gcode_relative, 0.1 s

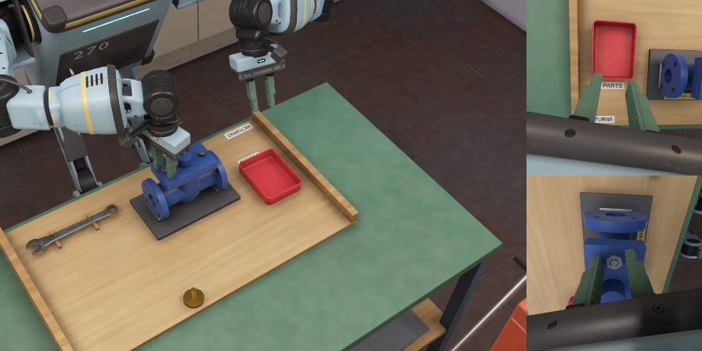R 532 -86 162, 1 -1 -100, -96 -28 -1, 27. L 519 174 209, 39 -6 -92, -17 -99 -1, 30. Base. Camera 1468 -558 1341, -52 41 -75, 57 82 5

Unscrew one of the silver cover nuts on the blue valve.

G4 P0
